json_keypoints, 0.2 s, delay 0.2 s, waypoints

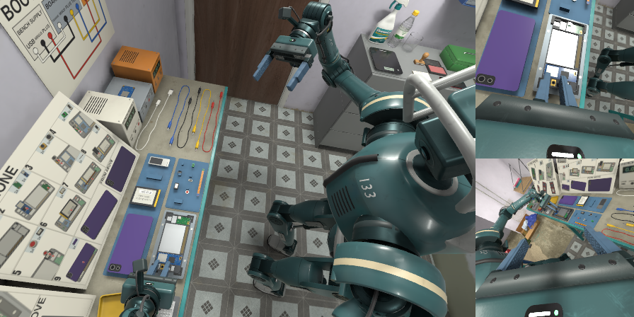R 396 -154 338, 17 86 -48, 82 -39 -41, 110. L 470 334 31, 18 -60 -78, -96 -28 0, 18. Base. Camera 339 368 750, 10 -52 -85, -91 -39 14
{"right": {"points": [374.8, -257.1, 395.5, 342.3, -128.1, 364.9, 449.1, -179.4, 311.4]}, "left": {"points": [448.0, 407.0, 124.4, 451.3, 329.0, 31.2, 488.1, 339.9, 31.3]}, "base": [0.0, 0.0, 0.000]}

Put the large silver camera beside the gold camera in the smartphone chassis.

{"right": {"points": [374.3, -256.9, 395.2, 341.8, -127.9, 364.6, 448.6, -179.2, 311.2]}, "left": {"points": [467.4, 353.4, 155.2, 467.0, 282.4, 56.2, 507.5, 294.9, 56.2]}, "base": [0.1, 0.6, 0.000]}
